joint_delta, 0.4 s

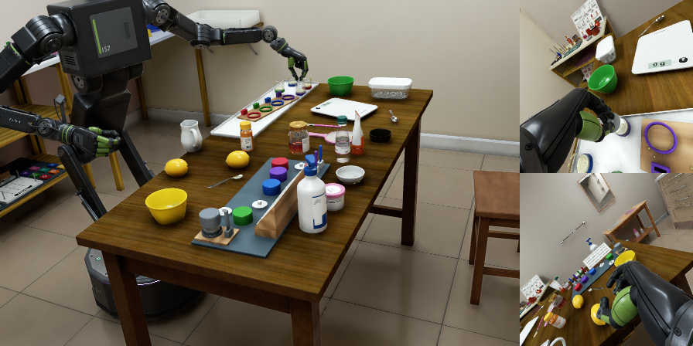R joints -36 52 0 124 9 0 113, 375 -223 915, 41 87 -26, 90 -43 -1, 9, tips 18 30 106, 18 65 108, 6 43 74, -10 40 66, -21 39 60. L joints -26 54 42 73 58 -50 2, 301 729 830, 7 -1 -100, -78 -63 -5, 2, tips 15 -37 124, 24 -55 125, 6 -54 126, -10 -43 56, -22 -42 51. Torso joints 439. Base. Camera 1739 -1010 1514, -63 63 -45, 74 67 -9

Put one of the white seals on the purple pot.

R500500500500500500500501i500499500m500500500r500500500l500500500 L509496487491497510497498t502492497i498506498m500502499r500501500l501501501 B500500500
